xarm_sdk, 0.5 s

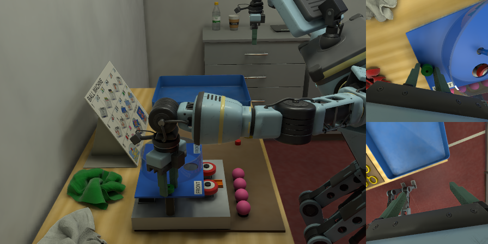R 380 -486 291, 0 0 -100, 0 -100 0, 110. L 601 537 137, 0 0 -100, -42 -91 0, 34. Base. Camera 413 1374 728, 15 -89 -42, -99 -16 -3
right.set_servo_cartesian([380.0, -486.2, 290.6, -179.9, 0.3, 0.0])
right.set_gripper_position(850)
left.set_servo_cartesian([601.0, 536.9, 137.0, 180.0, 0.2, -24.8])
left.set_gripper_position(266)
base.move(0.0, 0.0, 0.0)

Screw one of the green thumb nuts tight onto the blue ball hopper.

right.set_servo_cartesian([379.8, -486.1, 290.7, -179.9, 0.3, 0.0])
left.set_servo_cartesian([601.0, 536.8, 137.0, 179.9, 0.2, -30.6])
left.set_gripper_position(158)
base.move(0.0, 0.1, 0.0)
